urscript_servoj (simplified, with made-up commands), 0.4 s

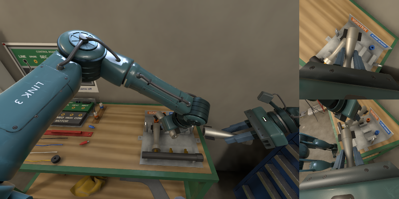R joints 59 65 -57 109 -62 68 -56, 424 -177 162, 1 74 -67, 100 0 1, 26. L joints 108 1 -118 96 78 -84 -48, 481 25 108, 46 36 -81, 61 -79 0, 26. Torso joints 410. Base. Head 12 36. Camera 115 19 494, 79 18 -58, 22 -98 0
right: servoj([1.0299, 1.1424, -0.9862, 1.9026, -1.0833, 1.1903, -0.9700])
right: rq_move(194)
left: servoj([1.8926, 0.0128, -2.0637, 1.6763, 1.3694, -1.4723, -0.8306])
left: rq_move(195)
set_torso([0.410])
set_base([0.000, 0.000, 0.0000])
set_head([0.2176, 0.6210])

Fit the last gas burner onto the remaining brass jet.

right: servoj([1.0287, 1.1433, -0.9862, 1.9035, -1.0830, 1.1888, -0.9712])
right: rq_move(255)
left: servoj([1.8873, 0.1063, -2.1426, 1.8297, 1.1122, -1.2028, -1.0845])
left: rq_move(255)
set_base([0.000, 0.000, -0.0001])
set_head([0.2150, 0.6210])
